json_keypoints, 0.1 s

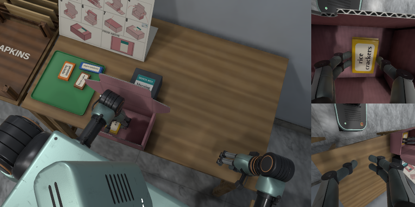R 369 -204 183, 0 42 -91, -1 91 42, 26, tips 0 -22 145, 12 21 146, -12 21 147. L 348 255 21, 0 7 -100, -15 99 7, 58, tips 0 40 146, 12 -35 146, -12 -35 146. Base. Camera 73 -88 1279, 31 18 -93, 49 -87 0
{"right": {"points": [369.1, -254.9, 292.0, 369.2, -224.7, 173.6, 368.7, -183.4, 192.9], "thumb": [0.0, -21.9, 145.2], "index": [11.5, 20.7, 146.4], "middle": [-11.5, 20.9, 146.7]}, "left": {"points": [348.9, 246.3, 141.0, 342.5, 293.0, 24.0, 354.4, 216.6, 18.6], "thumb": [0.0, 39.7, 145.5], "index": [11.5, -34.7, 145.7], "middle": [-11.5, -35.1, 145.9]}, "base": [0.0, 0.0, 0.000]}

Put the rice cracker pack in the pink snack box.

{"right": {"points": [369.6, -254.7, 292.1, 369.5, -224.7, 173.7, 369.1, -183.2, 193.1], "index": [11.5, 20.5, 146.5], "middle": [-11.5, 21.2, 146.8]}, "left": {"points": [348.3, 245.0, 137.4, 340.8, 297.0, 21.2, 354.1, 211.8, 14.4], "thumb": [0.0, 40.4, 145.5], "index": [11.5, -43.2, 146.7], "middle": [-11.5, -43.6, 146.9]}}
